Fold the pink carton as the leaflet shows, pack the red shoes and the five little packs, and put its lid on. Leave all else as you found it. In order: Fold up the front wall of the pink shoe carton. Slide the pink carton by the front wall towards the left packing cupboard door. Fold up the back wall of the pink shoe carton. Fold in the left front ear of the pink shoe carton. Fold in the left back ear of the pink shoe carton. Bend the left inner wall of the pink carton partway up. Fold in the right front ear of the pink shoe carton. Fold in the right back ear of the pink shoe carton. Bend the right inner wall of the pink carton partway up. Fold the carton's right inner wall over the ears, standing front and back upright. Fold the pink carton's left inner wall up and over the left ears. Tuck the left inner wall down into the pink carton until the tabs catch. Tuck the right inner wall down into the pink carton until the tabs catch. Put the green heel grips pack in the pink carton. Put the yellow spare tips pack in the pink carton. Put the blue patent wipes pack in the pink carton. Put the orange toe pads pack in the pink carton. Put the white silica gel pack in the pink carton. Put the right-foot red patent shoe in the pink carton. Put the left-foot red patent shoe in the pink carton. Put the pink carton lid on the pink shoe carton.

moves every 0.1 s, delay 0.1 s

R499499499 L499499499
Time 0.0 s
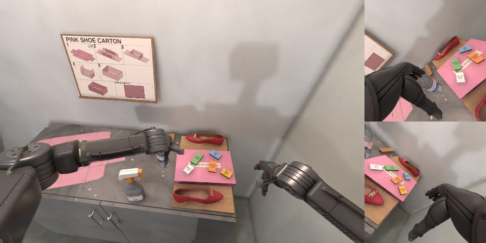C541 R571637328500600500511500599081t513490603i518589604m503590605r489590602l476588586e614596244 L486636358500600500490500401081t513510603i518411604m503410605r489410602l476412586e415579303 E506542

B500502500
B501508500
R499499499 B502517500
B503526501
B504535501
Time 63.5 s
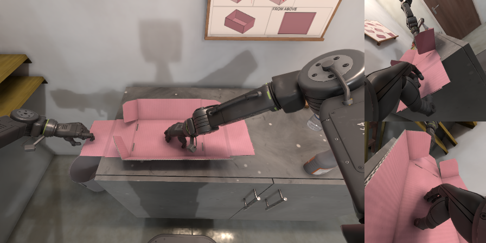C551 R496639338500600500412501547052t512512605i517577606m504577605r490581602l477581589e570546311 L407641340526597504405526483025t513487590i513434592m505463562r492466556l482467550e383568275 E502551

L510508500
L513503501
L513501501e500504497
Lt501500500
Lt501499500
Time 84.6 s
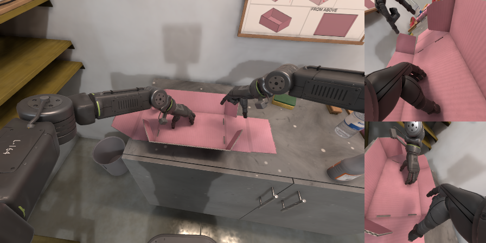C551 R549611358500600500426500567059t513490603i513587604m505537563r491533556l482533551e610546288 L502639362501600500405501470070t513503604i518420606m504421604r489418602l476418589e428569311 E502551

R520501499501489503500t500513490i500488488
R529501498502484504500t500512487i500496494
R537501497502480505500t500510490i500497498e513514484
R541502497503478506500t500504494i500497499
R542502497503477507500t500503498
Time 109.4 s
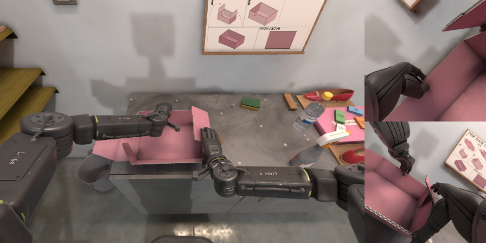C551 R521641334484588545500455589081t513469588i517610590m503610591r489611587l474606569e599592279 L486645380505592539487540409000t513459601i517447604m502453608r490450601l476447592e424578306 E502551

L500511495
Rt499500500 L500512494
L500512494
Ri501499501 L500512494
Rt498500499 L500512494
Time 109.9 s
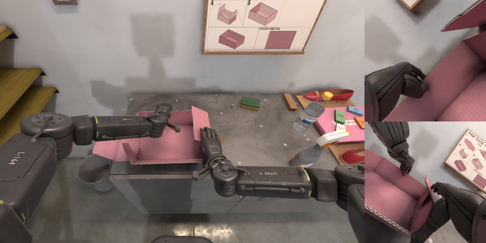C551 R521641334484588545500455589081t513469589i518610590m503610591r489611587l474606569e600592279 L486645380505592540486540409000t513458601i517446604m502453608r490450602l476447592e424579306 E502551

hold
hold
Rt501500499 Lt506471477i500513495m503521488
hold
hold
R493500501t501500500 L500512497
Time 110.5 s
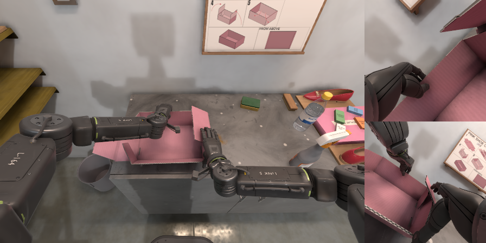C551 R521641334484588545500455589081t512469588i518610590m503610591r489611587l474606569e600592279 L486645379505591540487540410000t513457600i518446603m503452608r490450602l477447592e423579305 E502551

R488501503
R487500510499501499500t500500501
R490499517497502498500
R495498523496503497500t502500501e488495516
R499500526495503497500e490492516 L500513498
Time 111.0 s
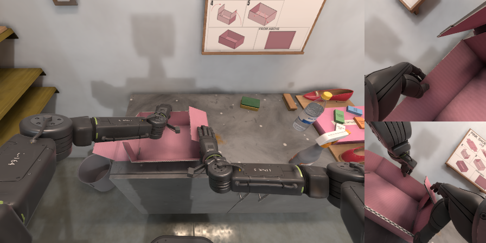C551 R518641337485589543501456590081t509469589i518609590m503610591r489611587l474606569e596593282 L485645379505591540487540410000t513457600i518446603m503452608r490450602l477447592e423579306 E502551

R501501528495504496500t506500500
R502503528494504496500t507500500
R502504527494504496500t507500500i500501500
R502504525495503496500
R501505518t505500500
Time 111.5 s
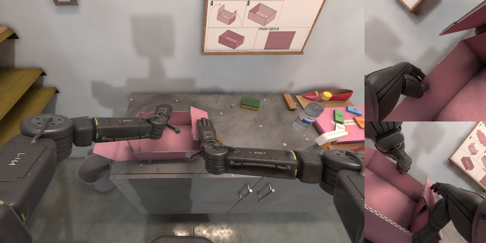C551 R519640346491593536502465593081t512469589i518610590m503610591r489611587l474606569e593590288 L486645379505591540487541410000t513457600i518446603m503452608r490450602l477447592e423579306 E502551

hold
Ri500500499
R500504509501502500500t504500501
L500514500
hold
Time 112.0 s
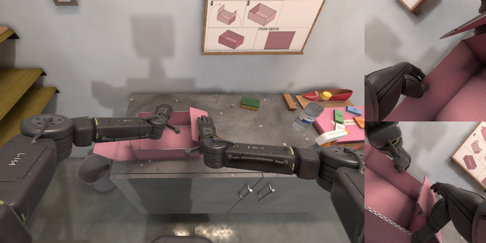C551 R519640348493594534502466594081t513469589i518610590m503610591r489611587l474606569e592589290 L486645380505591540487541410000t513456600i518446603m503452608r490450601l477447592e423580307 E502551

Rt504500500
R499505507499501499500
R499506508495502498500
R499506509490502497500t503500500
R500507510486503496500
R500507510484503496500e489490514
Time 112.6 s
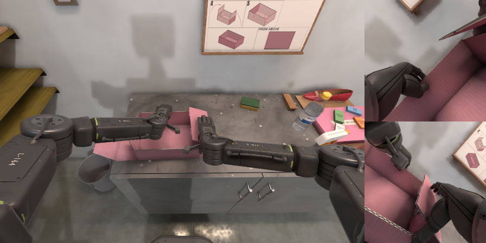C551 R519640348495596528503472596081t513469589i518610589m503610591r489611587l474606569e591589291 L485645380505591541487541410000t513456600i518446603m503452608r490450601l477447592e423580307 E502551

R500507510484504495500
R500507510485503496500
Ri499498502 L500514501
L500515501
hold
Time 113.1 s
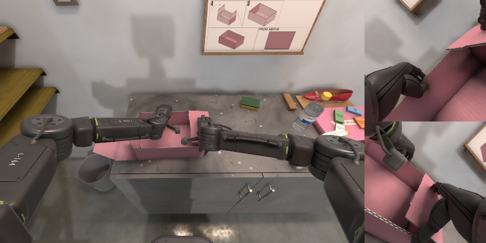C551 R520642349500599511504489599081t513469589i517608591m503610591r489611587l474606569e589585295 L486645379505591541487541410000t513456600i518445603m503452608r490450601l477447592e423580306 E502551

L500514499
Ri501503499
Ri501504498
R499503504t503500499
R499506503
R499509503i501503498
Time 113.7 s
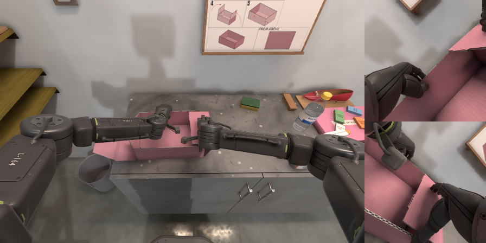C551 R520642349500599510505490599081t513469589i517609591m503610591r489611587l474606569e588585295 L486645379505591540487541410000t513456600i518445603m503452608r490450601l477447592e423580306 E502551

R499511503
R499511503
R500511504t503500501i501500500
R500512503i500498501m501499502
R500513503
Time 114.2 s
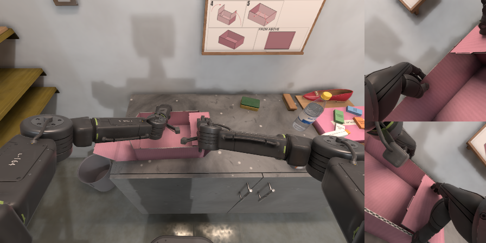C551 R520644350500600510505490599081t513468588i518612589m502611590r489611587l474606569e587586295 L486645379505591540487541410000t513456600i518445603m503452608r490450601l477447592e423580306 E502551

R500514503m502499502
hold
Rm502497503
hold
Rt504501500i499498501m501496503
hold
Rm501495504
R500514502t504501501 Lt503482488i499509497m501514494r500503499l500502499
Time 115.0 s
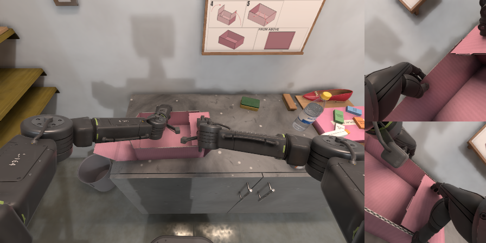C550 R520644350500600509505491599081t513468588i518610589m503613589r489611587l474606569e587586295 L486645380505591541487541410000t513456600i518445603m503451608r490450601l477447592e424580307 E502551

R500516502m502495504 Lt500497498i500502499m500503499r500501500l500501500
Rm502494504 Lt500501500i500499500m500499500r500499500l500499500
Rt504501502 Lt500502500i501499500r500499500l500499500
Rm502493505 Lt500504501i500499500m501499499r500499500l501498500
Lt500505502i500499500m501499499r500498500l500498500
R501516502 Lt500517505i500493501m501493498r500493500l500495500
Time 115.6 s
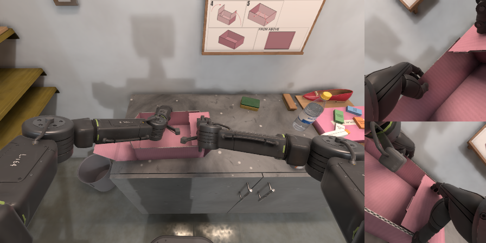C551 R519644350500600509505491599081t512469589i517610589m503612589r489611587l474606569e587586295 L486647379505592540487540409000t513455598i518442604m502448609r489447602l476445592e424581306 E502551

Rt505501501i500498501m502492505 Lt500528505i500484501m501489496r500489500l500488499
Lt500528504i500480502m501486498r500483500l500485499
R501515502 Lt500525502i500480501m500483499r501485501l500484499
Ri500499502m502492506 Lt500521501i500486500m500482500r500483500l500485498
Lt500520500i500491498m500481500r500484500l500487496
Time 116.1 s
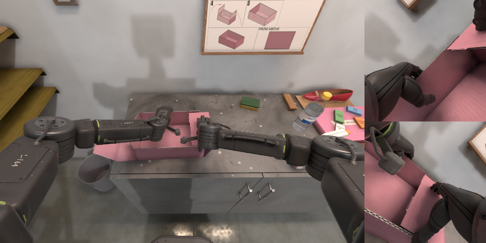C551 R520644350500600509505491599081t513469589i518610589m503612589r489611587l474606569e587586295 L486648379506592539487539409047t513487605i518420606m503433606r489430602l477428592e424581306 E502551

Rm502491506 Lt500518498m500483499r500484499l500489495
Lm500489500
Rm502491506
hold
Ri500499500m502490506
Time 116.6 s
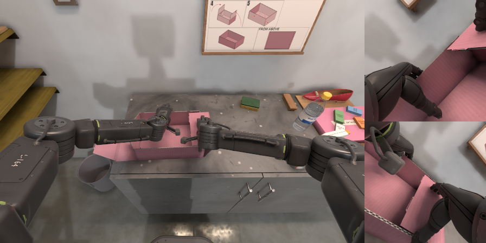C551 R520644350500600510505490599081t513469589i518610590m503612590r489611587l474606569e587586295 L486648379506592539487539409081t513510603i518415605m503411605r490410602l476413586e424581306 E502551

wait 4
Rm502489506
hold
hold
Rt504502502 L500502502e499505498
Le497517490
L500502502e496529482
Rm502488507 Le497537476
Ri499500500 Le500541472
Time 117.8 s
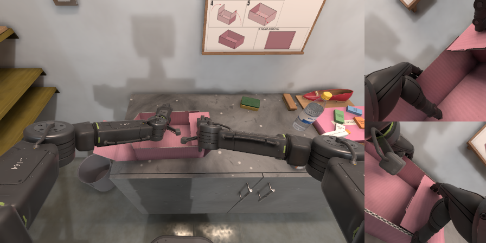C551 R520643350500600510505490599081t513468589i518610590m503612590r489611587l474605569e587586295 L486648379506592539487539409081t513511603i518414605m503410606r490410602l476412586e423585304 E502551

Rt503502502 Le503542470
Le508541469
Le513540469
Ri501500500m502487507 Le518538468
Le523537468
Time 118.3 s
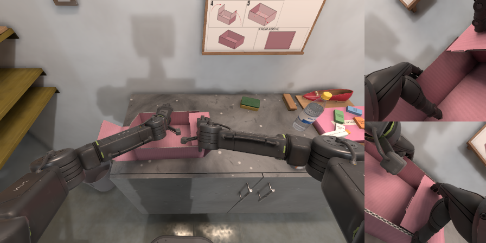C551 R520643350500600510505490599081t513469589i517610590m503612590r489611587l474605569e587586295 L486648379506592538487539409081t513511603i518414605m503410606r490410602l476412586e425600293 E502551

Le528535468
L498499502e526528473
Ri499500500 L498493502e517517483
Rm502486507 L497480502
L497464502
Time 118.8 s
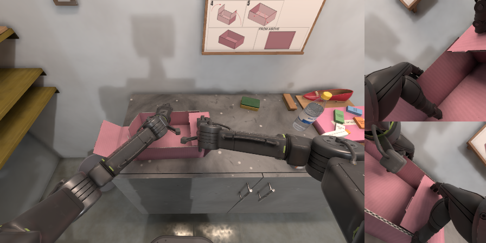C551 R520643350500600510505490599081t513469589i518610590m504612590r489611587l474605569e587586295 L486647379506592539487539409081t513511603i518414605m503410606r490410602l476412586e433612282 E502551

Rt503503502 L495455500
L490456496499503501500
L485465492496507502500
Rt503503502 L481476490494513504500
Rm502485507 L478485488492518505500
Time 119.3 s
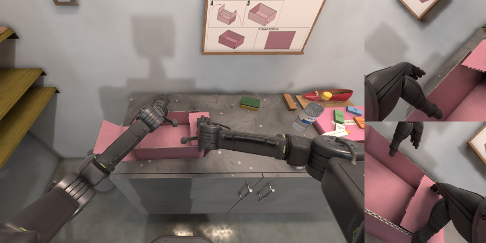C551 R520643350500599510505490599081t513468588i517610590m504612590r489611587l474605569e587586295 L483633377506592538485538409081t513511603i518414605m503410606r490410602l476412586e428610283 E502551

L474492485491521506500
L471494483490523506500
Rm501485507 L468497482489523506500
L468496481489523506500
L468497481489523505500
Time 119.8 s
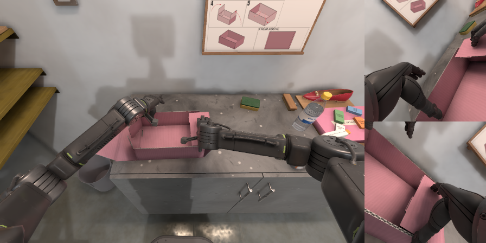C551 R520643350500599510505490599081t513468588i517610590m504611590r489611587l474605569e587586295 L474628370507596526459527413081t513511603i518413605m503410606r490410602l476412586e412601284 E502551

L467496481490522505500
Rt504504503 L467497481490522505500
L467497482490522506500
Rm502484507 L468498483489523506500
L467499484490522505500
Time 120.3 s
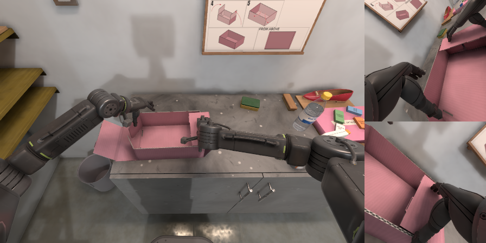C551 R520643350500599510505490599081t513468588i517610590m503611590r489611587l474605569e588586295 L462626362504599512433512426081t513511603i518413605m503410606r490410602l476412586e398589282 E502551

L465502485491522504500
Rt504504504 L459506486493519502500
Rm501484507 L448511487497516500500
Rt503505504 L440516488500513497500
L435521489502511495500e480492474
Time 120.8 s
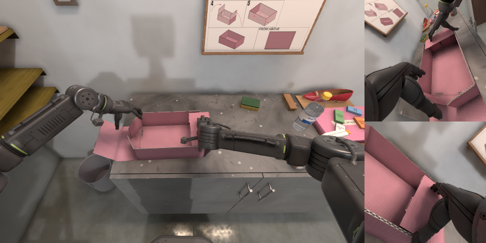C551 R520643350500599510505490599081t513468588i517610590m504611590r489611587l474605569e588586295 L447627355501600501415502447081t513511603i518413605m503410606r490410602l476412586e392583279 E502551

L433524491503509494500e484494477
Rt504505504 L435524493503509494500
Rm502483508 L442522494503508494500
L454518496502506496500
L469513498501504497500
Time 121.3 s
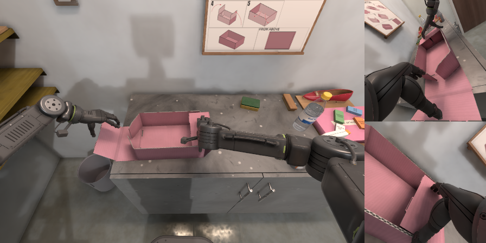C551 R520644350500599510505490599081t513468588i517610590m503611590r489611587l474605569e588586295 L423635351509600504409510459081t513511603i518413605m503410606r490410602l476412586e386582271 E502551

L483508500
L492505501500501500500
hold
hold
Rm501482508 L501501502
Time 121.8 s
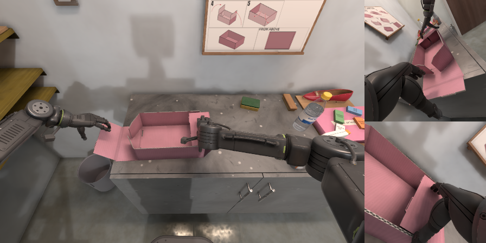C551 R520644350500599510505490599081t513468588i517610590m503611590r489611587l474605570e588586295 L415638350512599505408513462081t513511603i518413605m503410606r490410602l476412586e386582270 E502551

hold
hold
Rt504506504
hold
hold
Rt504506505
hold
Rm502481508
hold
hold
hold
hold
hold
hold
hold
hold
Rt504507505m501480508
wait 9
Rm502479508
hold
hold
hold
Rt504508506
hold
hold
hold
hold
hold
Rm501479508
hold
hold
hold
hold
Rm501479509
hold
hold
hold
hold
Rt505509506
hold
hold
hold
hold
hold
hold
hold
Rt504509507
hold
hold
L500502502
Rm501480508 L500508503500501499500
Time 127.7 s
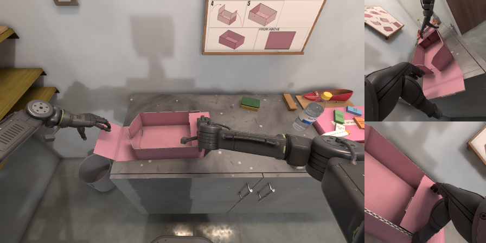C551 R520643350500599510505490599081t513469589i517610590m503611591r489611587l474605570e588586295 L415638350512599505408513462081t513511603i518413605m503410606r490410602l476412586e386582270 E502551

Rt505509506 L500516503501501497500
L500529503502503495500
L500539504502504493500
L503541504502505493500
L508536504502505494500
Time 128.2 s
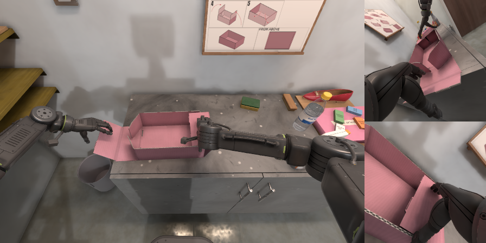C551 R520643350500599510504490599081t513469588i517610590m503611591r489611587l474605570e588586295 L414646350517598507408519465081t513511603i518413605m503410606r490410602l476412586e389586272 E502551

Rt504510507 L517523503501506499500
L525510503499508503500
L527499503494510507500
L525493503489511508500
L521490503485511510500e509486528
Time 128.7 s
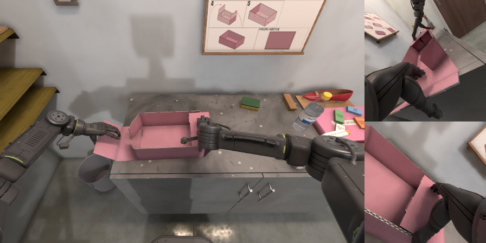C551 R520643350500599510504490599081t513469588i517610590m503611591r489611587l474605570e588586295 L421652350518598503405518474081t513511603i518413605m503410606r490410602l476412586e396591276 E502551

L518488503483511510500e511482531
L515489503484510510500e511480530
L512490502486508508500e510482526
L508493502490506506500t499499500
hold
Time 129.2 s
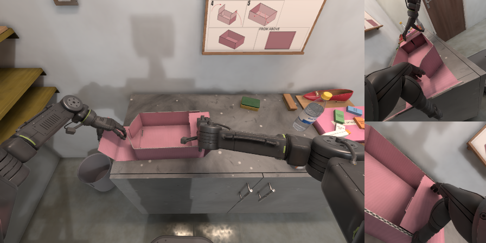C551 R520643350500599510504490599081t513469588i517610590m503611591r489611587l474605570e588586295 L427648350505598482401502485081t513511603i518413605m503410606r490410602l476412586e399585287 E502551

L502499502t499499500
hold
L500501502500500500500t500499500
Lt500500501
hold
Lt500486502i501489495m500509500r499489496l498494496
Lt499494501m500520500r499488496l496493495
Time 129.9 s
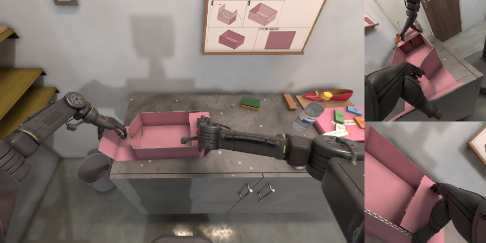C551 R520643350500599510505490599081t513469588i517610590m503611591r489611587l474605570e588586295 L428647350502598479401500487081t512511603i518413605m503410606r490410602l476412586e401583289 E502551

Rt505511507 Lt498496501i501489495m500519501
Li501492496m499518499l496494495
Lt498500500m500519496
Lt497485500m501519494l498495495
Lt493483499m501518493
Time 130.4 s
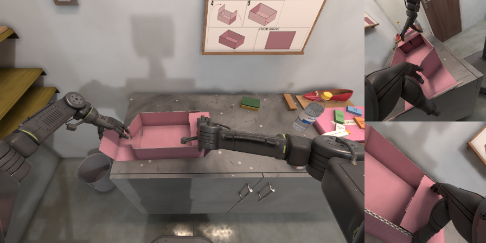C551 R520643350500599510504490599081t513468588i517610590m503611591r489611587l474605570e588586295 L428647350502598480401500487075t511506604i519400599m503437605r489398598l472404580e400583289 E502551

Rt505511508m501480507 Lt489485498m501516491
Lt487491497m501515490
Lt489493498m501514489
Rt505511508 Lt495493498m501512488
Lt503493499m500509489
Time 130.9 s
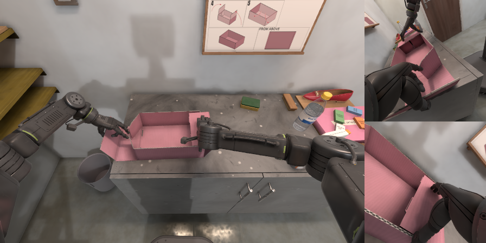C551 R520643350500599510504490599081t513469588i517610590m503609591r489611587l474605570e588586295 L428647350502598480401500487044t498488602i519399599m504463591r489398598l472403579e400583289 E502551

Lt512495500m500505491
Rt504511507 Lt519496500
Rm501482508 Lt520497500
Lt518498499
Rm501483508 Lt519498502
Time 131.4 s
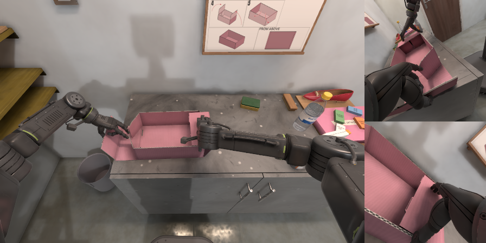C551 R520643350500599510504490599081t513469589i517610590m503609591r489611587l474605570e588586295 L428647350502598480401500487035t512482602i519399599m505472579r489398598l471403579e401583289 E502551

Lt511493503
Lt501492502i499499499m499500500
Rm501483508 Lt493492500
Rm501484508 Li499500500m499501499
Li500499499m500502497
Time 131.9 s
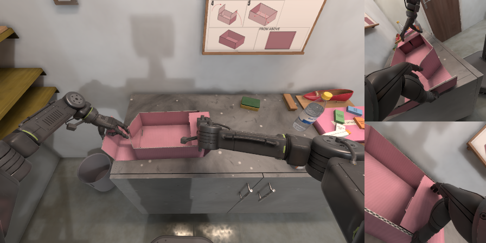C551 R520643350500599511505489599081t513469588i517610590m504610591r489611587l474605570e588586295 L428647350502598479401500488034t522482605i519400599m504470579r489398598l471403579e401583289 E502551

Li501498499m501503497
hold
hold
Rm501485507
hold
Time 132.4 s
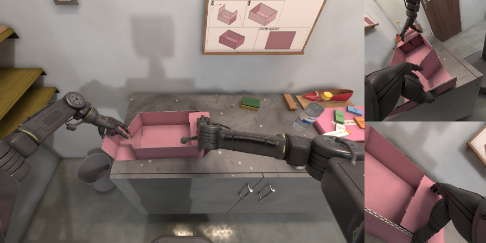C551 R520643350500599511505489599081t513469589i517610590m504610591r489611587l474605570e588586295 L428647350502598479401500488035t520482605i519399599m505471578r489398598l471402578e401583289 E502551

hold
Lt490499499m500494510
Lt489495499m499489513
Rm500486507 Lt490495499
Rt504511507 Lt494496499m499487511
Lm499492508
Lt497498499m500495506
